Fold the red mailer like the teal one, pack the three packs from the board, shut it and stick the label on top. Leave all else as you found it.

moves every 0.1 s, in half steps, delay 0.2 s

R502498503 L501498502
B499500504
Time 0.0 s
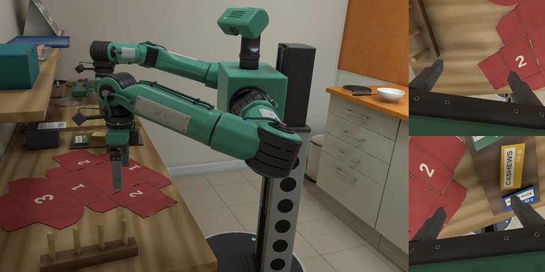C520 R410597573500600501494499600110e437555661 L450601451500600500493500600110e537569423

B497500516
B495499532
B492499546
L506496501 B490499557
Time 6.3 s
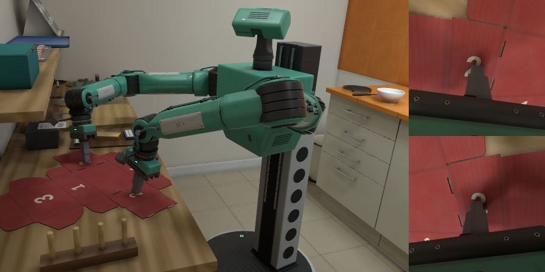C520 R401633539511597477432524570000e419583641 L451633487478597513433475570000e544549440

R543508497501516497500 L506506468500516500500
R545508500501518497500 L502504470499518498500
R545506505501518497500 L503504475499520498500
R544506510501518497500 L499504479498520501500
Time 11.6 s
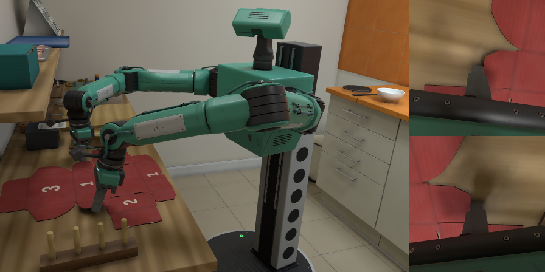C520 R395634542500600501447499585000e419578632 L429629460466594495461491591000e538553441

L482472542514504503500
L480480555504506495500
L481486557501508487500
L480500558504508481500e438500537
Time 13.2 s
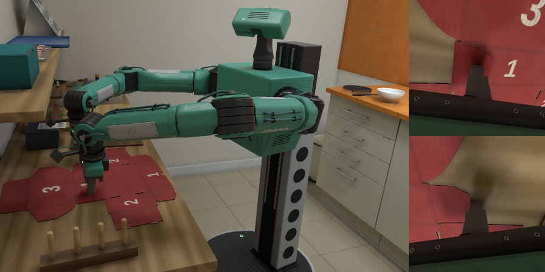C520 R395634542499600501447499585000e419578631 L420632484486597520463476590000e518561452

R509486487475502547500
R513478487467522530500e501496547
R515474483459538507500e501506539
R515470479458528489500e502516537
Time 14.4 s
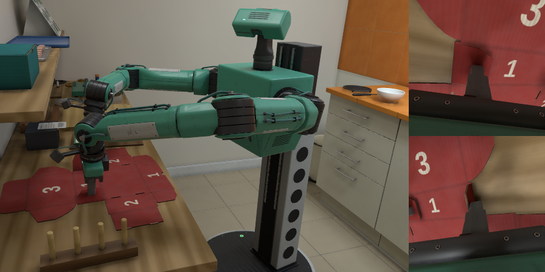C520 R402623526485594469463524590000e419577634 L420632483486597520463476590000e518561452

R515538464505496485500
R511534476502498492500
R507524484
R505516492
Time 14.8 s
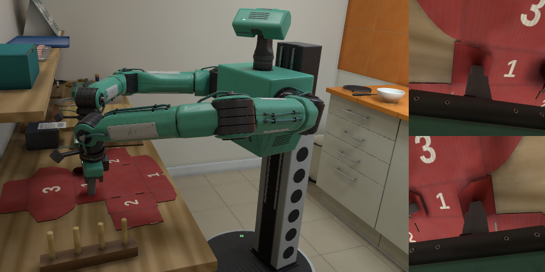C520 R406629518499596474463524590000e419581624 L420632483486597520463476590000e518561452

R502512499
hold
R499500503503500501500 L501502502499500498500
R493460519509500504500 L505460490492500495500e495474510
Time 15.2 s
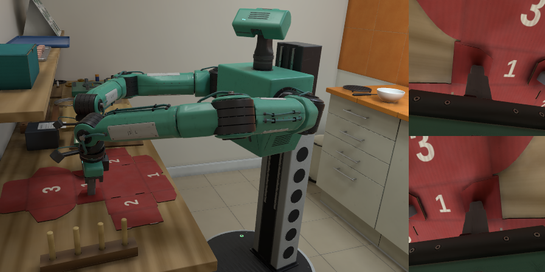C520 R407632516499596473463524590000e419582623 L420632483486597520463476590000e518561452

R485414540519500507500 L515414472481500493500e502440515
R490402570528500511500 L540398451472500489500e516426511
R502424593534500512500 L566420440469500484500e529438501
R536466598525500503500 L594464455480500487500e553458476
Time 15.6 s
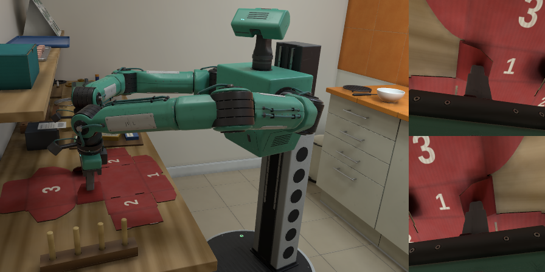C520 R405621522496598483462514592000e419572624 L422621479490599511462486592000e520550454

R570500593514500491500 L617500483495500492500e576476455
R588522591507504489500 L627520498500496493500e590490448
R591530589505508490500 L626528505501492494500e586500453
R591540584503514493500 L622540510502486496500e584508457
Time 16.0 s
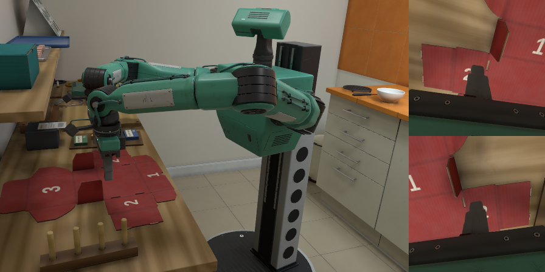C520 R414615542496600498462500593000e419569638 L443615471498600499461500592000e536542446

R588548577502518496500 L615548510502482499500e578512463
R579552566501518497500 L601552510502482499500e566514470
R564550552501516497500 L584550509502484499500e550518478
R539546532501510497500 L549544507e523518488
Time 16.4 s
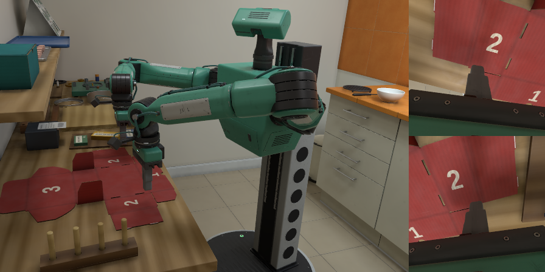C520 R433624559499600500473499596000e420573652 L468624472500600499451500587000e554544438

R515540512 L518538503502496499500
R502530503 L504528500
R501518502 L503518501
R503508501
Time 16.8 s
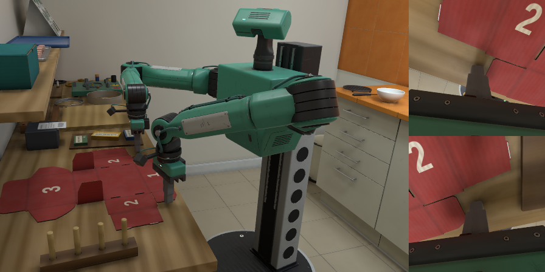C520 R439634565500600500478500598000e421578655 L477633473500600500446500584000e557547436

hold
L501504502
hold
R504508500 L502504503
R513506487 L503504512
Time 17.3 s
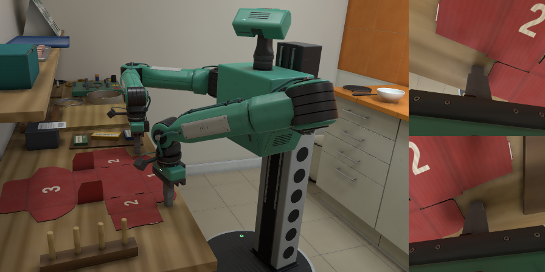C520 R439634565500600500478500598000e421578655 L477634473500600500446500584000e557548436

R522504474499502498500 L502502522499502498500
R522502474 L501502523
R514502482 L499500517
L499498513504500495500
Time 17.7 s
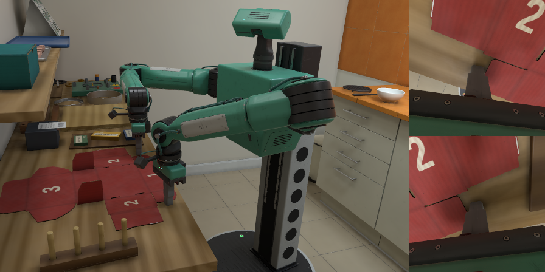C520 R442634561500600501480499598000e420578651 L477634476500600499446501584000e555547436

L500494507508500486500
L500488507516500466500
L498484508524504452500e430512520
L493480511534524467500e454520510
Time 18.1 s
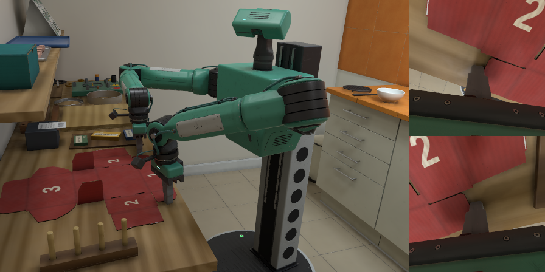C520 R442634561500600501480499598000e420578650 L477633476513599504446504584000e550548438

L491476515539540494500
L494472520542530511500
L493468526538510516500
L489468535525500513500
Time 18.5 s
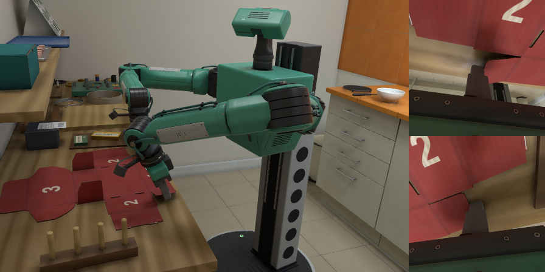C520 R442634561500600501479499598000e420578650 L476628478527593524465487593000e547553437

L486470545510496508500
R505502497 L478478554500494507500e475486513
L473486555495494510500e473478517
L475502554490492518500
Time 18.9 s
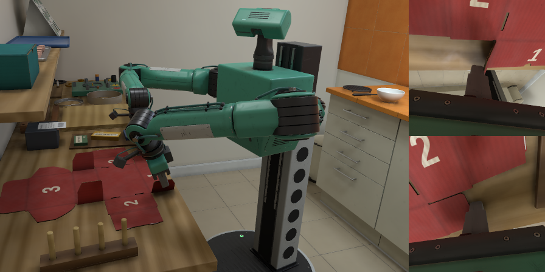C520 R442634560500600501479499598000e420578650 L472622487520592533464475590000e548553437

L480518551490492525500
L484530543489492528500
L489538535490494525500
L493532526491496520500
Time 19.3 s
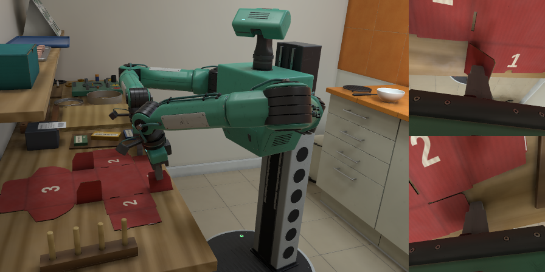C520 R442634560500600500479499598000e420578650 L467626497503596527463476590000e546550439

L495524518495496515500e490500504
L498520508e492500503
L502516503
R506502494 L503512501
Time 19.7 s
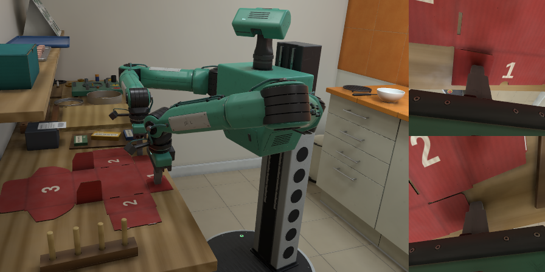C520 R442634560500600500479500598000e420578650 L466632501491597522463476590000e544549439

R507500489
R507498489501498494500
R507494489505498485500
R507488489511500465500
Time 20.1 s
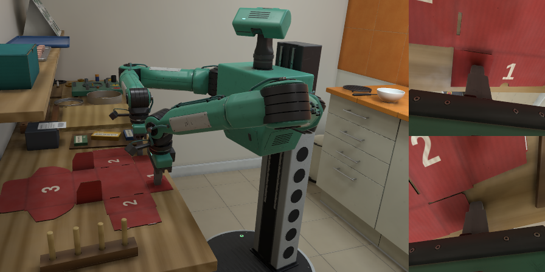C520 R442634560501600502479498598000e419578648 L466632501491597522463476590000e544549439

R505484490515498448500
R503480486499478453500
R505476482475460468500
R508472479461472480500
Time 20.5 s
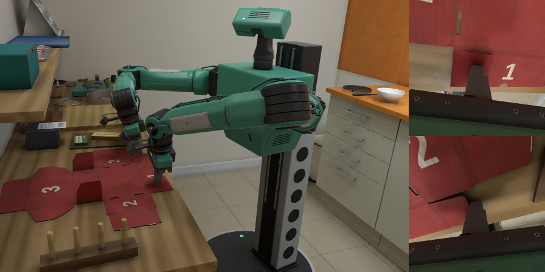C520 R443632559529595510471498596000e419581646 L466632501491597522463476590000e545549439

R512468474462490484500e505512537
R516468466473500491500
R520470457486504497500
R522478446494506506500
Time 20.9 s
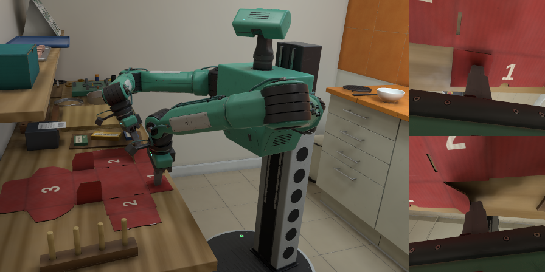C520 R444625555539592492461524589000e420583651 L466632501491597521463477590000e545550439

R520486442499508513500
R521502444494508520500
R520518449490508525500
R519532459488508526500
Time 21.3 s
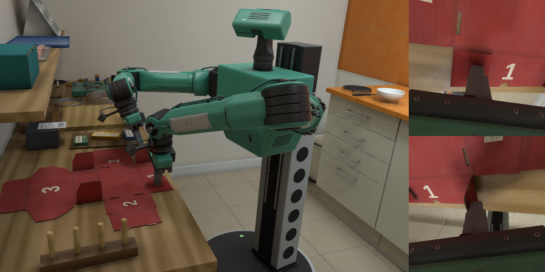C520 R449623543530594488463524590000e419581641 L466632501491597522463476590000e545550439

R516538466489506524500
R511532476491504520500
R509524485492504514500
R505516492
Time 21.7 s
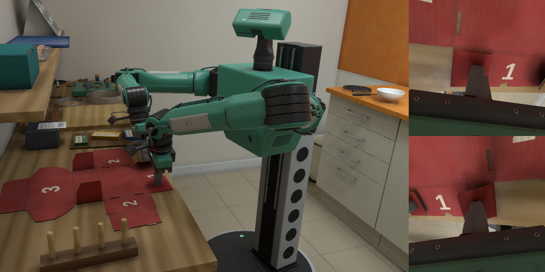C520 R452630535512597480463524590000e419581635 L466632501491597522463476590000e545550439

R502512499
R500508500
R499500503501500502500 L502504503499500498500
R493462516508500505500e499468498 L505466492493500497500
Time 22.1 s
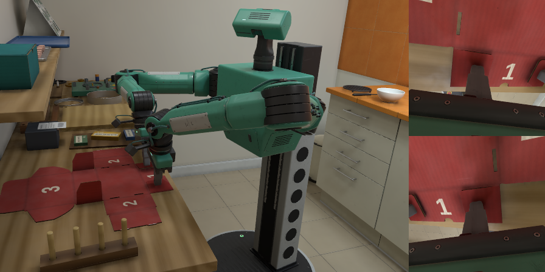C520 R453632534509597477464524590000e419582634 L466632501491597522463476590000e545550439

R486422535516500507500e500438500 L512422478486502492510e503476505
R481406557527502509500e504424502 L523400455472504489506e518436517
R480420569534510512500 L530416443466512488521e517428527
R491452553525532506500 L516448473478534495500e505462518
